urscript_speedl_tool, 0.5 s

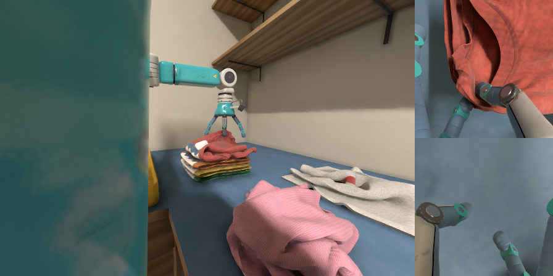R 518 31 -162, 0 100 0, -97 0 -23, 34, tips 0 -24 123, 91 0 113, 0 24 123, -96 0 109. L 69 72 559, 0 100 -1, -17 -1 -99, 3, tips 0 -3 120, 75 0 122, 0 -19 121, -75 0 122. Base. Head 60 9. Camera 195, 0 15 99, 100 0 0

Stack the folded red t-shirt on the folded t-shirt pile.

speedl(in_tool([0.000, 0.000, 0.000, 0.00, 0.00, 0.00]), a=5) # right
rq_move(187) # right
set_thumb([0.000, 0.000, 0.000]) # right
set_index([0.000, 0.000, 0.000]) # right
set_middle([0.000, 0.000, 0.000]) # right
set_ring([0.000, 0.000, 0.000]) # right
speedl(in_tool([0.011, -0.035, 0.019, 0.01, 0.00, -0.44]), a=5) # left
rq_move(255) # left
set_thumb([0.000, 0.000, 0.000]) # left
set_index([0.000, 0.000, 0.000]) # left
set_middle([0.000, 0.000, 0.000]) # left
set_ring([0.000, 0.000, 0.000]) # left
set_base([0.000, 0.000, 0.000])
set_head([0.00, 0.00])
